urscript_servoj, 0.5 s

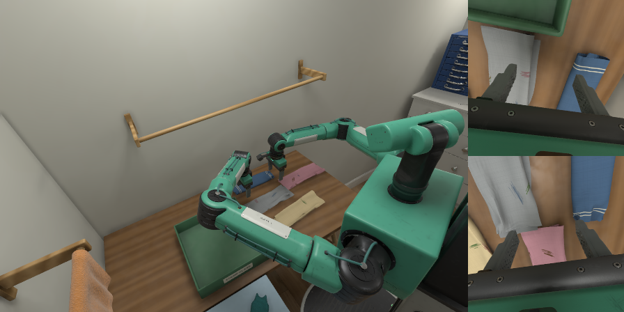R joints 82 35 -80 101 79 -95 -8, 602 -142 892, 9 -2 -100, 95 -29 9, 81. L joints 103 19 -111 84 100 -71 -45, 660 47 889, 9 -3 -100, 95 -30 10, 80. Torso joints 548. Base. Camera 29 605 1730, 61 -52 -60, -71 -69 -13
servoj([1.4254, 0.6098, -1.3945, 1.7616, 1.3766, -1.6633, -0.1480]) # right
rq_move(68) # right
servoj([1.7987, 0.3229, -1.9313, 1.4666, 1.7454, -1.2449, -0.7789]) # left
rq_move(68) # left
set_torso([0.548])
set_base([0.000, 0.000, 0.0000])

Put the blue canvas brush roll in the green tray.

servoj([1.4132, 0.5946, -1.3854, 1.5891, 1.4017, -1.6501, -0.2951]) # right
rq_move(42) # right
servoj([1.7335, 0.2143, -1.9010, 1.2247, 1.7872, -1.3074, -0.9165]) # left
rq_move(42) # left
set_base([0.000, 0.000, 0.0004])
